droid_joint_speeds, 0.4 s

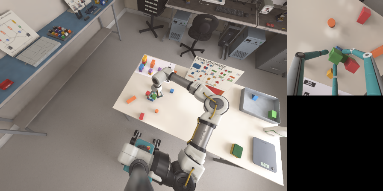R joints 116 12 -113 84 -68 74 159, 532 75 113, 0 0 -100, 7 100 0, 53, tips 0 -32 199, 28 16 200, -30 17 199. Torso joints 268. Camera 129 19 990, 38 16 -91, 38 -93 0

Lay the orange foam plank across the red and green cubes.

[0.08, -0.01, 0.07, -0.02, 0.05, 0.11, -0.13, 0.55, 0.000, -0.036, 0.002, 0.028, 0.018, 0.000, -0.028, 0.017, 0.000, 0.000]
